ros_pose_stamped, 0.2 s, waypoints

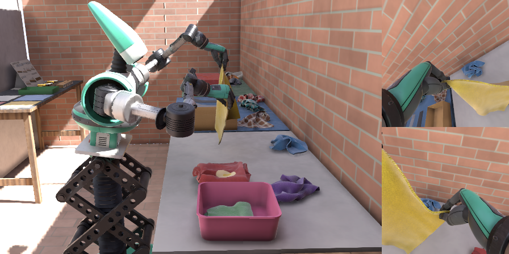R 508 67 262, 38 50 -77, 92 -11 38, 0, tips 16 36 125, 22 50 126, 9 51 126, -13 47 121, -28 49 109. L 499 242 393, 23 12 -97, -96 -12 -24, 0, tips 15 -45 125, 22 -54 127, 3 -48 125, -12 -47 122, -28 -49 109. Base. Camera 348 -1544 600, 0 96 -27, 100 0 -2
right_pose: {position: {x: 0.5083, y: 0.0674, z: 0.2620}, orientation: {x: -0.669, y: -0.664, z: -0.332, w: 0.048}}
right_gripper: {position: 0.0000}
right_thumb: {thumb_x: 0.0161, thumb_y: 0.0365, thumb_z: 0.1254}
right_index: {index_x: 0.0218, index_y: 0.0504, index_z: 0.1257}
right_middle: {middle_x: 0.0087, middle_y: 0.0512, middle_z: 0.1264}
right_ring: {ring_x: -0.0128, ring_y: 0.0469, ring_z: 0.1212}
right_little: {little_x: -0.0276, little_y: 0.0488, little_z: 0.1093}
left_pose: {position: {x: 0.4988, y: 0.2418, z: 0.3935}, orientation: {x: -0.747, y: 0.652, z: -0.048, w: 0.121}}
left_gripper: {position: 0.0000}
left_thumb: {thumb_x: 0.0149, thumb_y: -0.0445, thumb_z: 0.1251}
left_index: {index_x: 0.0222, index_y: -0.0538, index_z: 0.1267}
left_middle: {middle_x: 0.0028, middle_y: -0.0481, middle_z: 0.1254}
left_ring: {ring_x: -0.0125, ring_y: -0.0474, ring_z: 0.1219}
left_little: {little_x: -0.0279, little_y: -0.0489, little_z: 0.1094}
base: {forward: 0.0000, left: 0.0000, turn_left: 0.000}

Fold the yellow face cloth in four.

right_pose: {position: {x: 0.4924, y: 0.0549, z: 0.2728}, orientation: {x: -0.654, y: -0.697, z: -0.293, w: 0.027}}
right_thumb: {thumb_x: 0.0200, thumb_y: 0.0782, thumb_z: 0.1028}
right_index: {index_x: 0.0186, index_y: 0.0267, index_z: 0.1134}
right_middle: {middle_x: 0.0046, middle_y: 0.0384, middle_z: 0.1189}
right_ring: {ring_x: -0.0124, ring_y: 0.0472, ring_z: 0.1211}
right_little: {little_x: -0.0277, little_y: 0.0495, little_z: 0.1093}
left_pose: {position: {x: 0.4854, y: 0.2446, z: 0.3832}, orientation: {x: -0.716, y: 0.686, z: -0.059, w: 0.111}}
left_thumb: {thumb_x: 0.0201, thumb_y: -0.0847, thumb_z: 0.1026}
left_index: {index_x: 0.0182, index_y: -0.0265, index_z: 0.1133}
left_middle: {middle_x: 0.0052, middle_y: -0.0371, middle_z: 0.1192}
left_ring: {ring_x: -0.0125, ring_y: -0.0476, ring_z: 0.1219}
left_little: {little_x: -0.0277, little_y: -0.0492, little_z: 0.1094}
base: {forward: 0.0000, left: 0.0001, turn_left: 0.000}
